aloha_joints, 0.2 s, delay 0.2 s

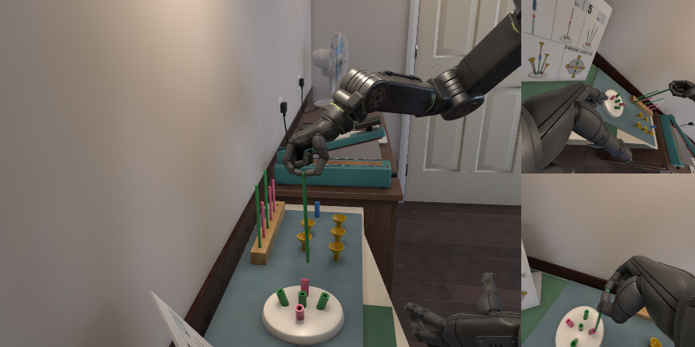R joints 4 47 -13 118 30 -60 68, 509 -260 241, 22 45 -86, 91 -43 1, 0, tips 15 29 90, 16 45 92, 5 38 54, -9 35 48, -18 35 44. L joints -9 10 -4 106 71 -66 35, 397 50 191, -22 -96 -15, -88 13 45, 81, tips 13 10 103, 18 -89 104, 3 -90 105, -11 -90 102, -24 -88 86. Torso joints 891. Base. Camera 678 455 533, -12 -93 -36, -99 15 -5
[-0.155, 0.177, -0.064, 1.852, 1.238, -1.157, 0.618, 1.00, 0.013, 0.010, 0.103, 0.018, -0.089, 0.104, 0.003, -0.090, 0.105, -0.011, -0.090, 0.102, -0.024, -0.088, 0.086, 0.075, 0.818, -0.232, 2.052, 0.531, -1.043, 1.178, 0.00, 0.015, 0.029, 0.090, 0.016, 0.045, 0.092, 0.005, 0.038, 0.054, -0.009, 0.035, 0.048, -0.018, 0.035, 0.044, 0.891, 0.000, 0.000, 0.000]

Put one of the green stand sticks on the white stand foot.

[-0.156, 0.177, -0.064, 1.853, 1.239, -1.158, 0.618, 1.00, 0.013, 0.010, 0.103, 0.018, -0.089, 0.104, 0.003, -0.089, 0.105, -0.011, -0.090, 0.102, -0.024, -0.088, 0.086, 0.173, 0.723, -0.369, 1.942, 0.518, -0.965, 1.058, 0.00, 0.015, 0.033, 0.089, 0.017, 0.041, 0.089, 0.005, 0.037, 0.054, -0.009, 0.035, 0.048, -0.018, 0.034, 0.044, 0.891, 0.000, 0.000, 0.000]
